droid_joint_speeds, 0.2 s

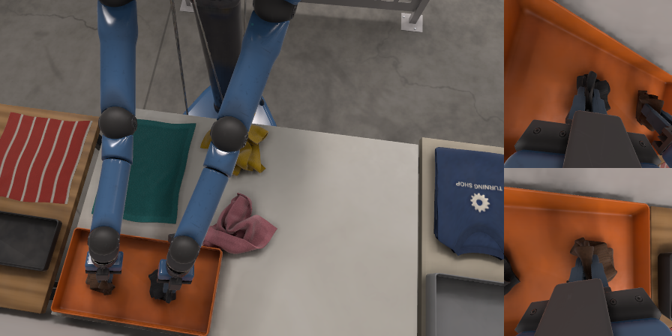R joints -6 60 32 -17 -70 -2, 820 -196 887, 41 -23 -88, 13 -94 31, 16. L joints -13 65 22 11 -57 19, 821 4 888, 45 -27 -85, 9 -93 35, 14. Torso joints 592. Base. Camera 797 263 2039, -31 -6 -95, -14 99 -1

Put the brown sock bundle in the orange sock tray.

[-0.07, 0.09, -0.32, -0.02, 0.19, 0.14, 0.88, 0.09, -0.03, -0.07, 0.06, 0.08, -0.13, 0.89, 0.000, 0.000, 0.000, 0.00]
